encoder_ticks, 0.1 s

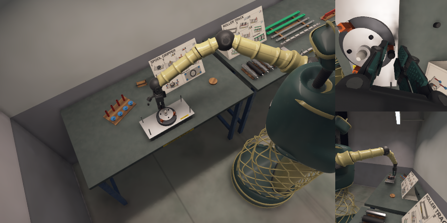R joints 110 -8 43 61 -43 -63 7, 873 185 979, 0 -1 -100, 66 -75 1, 25. Torso joints 707. Base. Camera 266 916 2289, 34 -44 -83, -88 -47 -11
3305,1952,2533,2737,1561,1334,2123,25,707,0,0,2048

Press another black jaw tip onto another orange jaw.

3322,1955,2537,2741,1570,1322,2120,25,707,0,0,2048
